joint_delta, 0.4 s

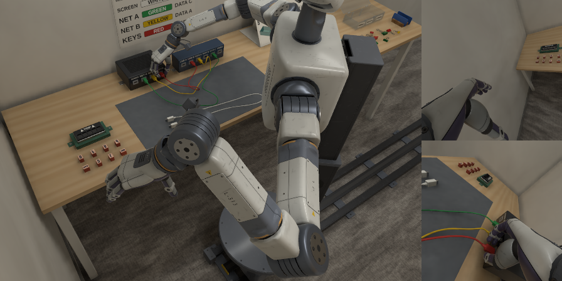R joints 51 64 -76 71 -63 35 124, 568 -427 51, 4 3 -100, 78 62 5, 23, tips 15 28 125, 23 65 125, 7 65 125, -10 42 57, -22 41 52. L joints -5 81 50 112 87 -100 16, 396 483 478, 0 0 -100, -100 0 0, 96, tips 15 12 123, 21 -106 124, 4 -106 125, -13 -107 122, -28 -104 102. Torso joints 762. Base. Camera 244 875 1097, 4 -66 -75, -99 -10 4

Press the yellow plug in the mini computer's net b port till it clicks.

R515515494526485503527501t501500500i500501500m500501500r500499507l501498507 L500499501500500499500500 B500500500
